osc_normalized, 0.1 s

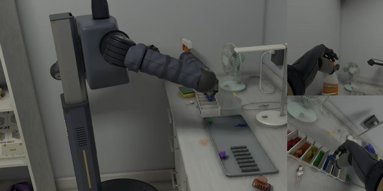R 519 -43 74, 0 0 -100, 95 -30 0, 4, tips 15 33 125, 15 60 125, 6 44 71, -10 41 63, -22 40 57. L 354 242 231, 89 -43 -13, -32 -40 -86, 15, tips 15 -32 124, 21 -62 125, 4 -62 125, -13 -62 121, -28 -64 109. Base. Camera -164 -1438 753, 23 89 -39, 96 -28 -8

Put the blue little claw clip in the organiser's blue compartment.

[0.001, -0.001, -0.056, 0.000, 0.000, 0.000, 1.00, 0.000, 0.000, 0.000, 0.000, 0.000, 0.000, 0.000, 0.000, 0.000, 0.000, 0.000, 0.000, 0.000, 0.000, 0.000, 0.000, 0.000, 0.000, 0.000, 0.000, 0.000, 0.69, 0.000, 0.000, 0.000, 0.000, 0.000, 0.000, 0.000, 0.000, 0.000, 0.000, 0.000, 0.000, 0.000, 0.000, 0.000, 0.000, 0.000, 0.000]
